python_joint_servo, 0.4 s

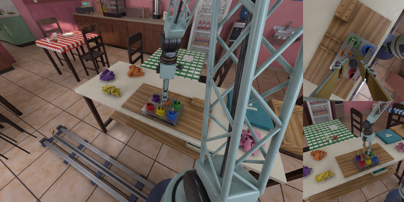R joints 13 20 127 0 33 -75, 570 -126 178, 0 0 -100, -88 47 0, 46. Torso joints 67. Base. Head -22 44. Camera 56 179 700, 66 -27 -70, -38 -93 0
arm.servo_j([0.229, 0.352, 2.225, 0.000, 0.569, -1.312])
arm.gripper.move(0.046)
torso.move(0.067)
base.move(0.000, 0.000, 0.000)
head.move(-0.386, 0.776)

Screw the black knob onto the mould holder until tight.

arm.servo_j([0.227, 0.352, 2.225, -0.004, 0.568, -1.955])
head.move(-0.384, 0.777)
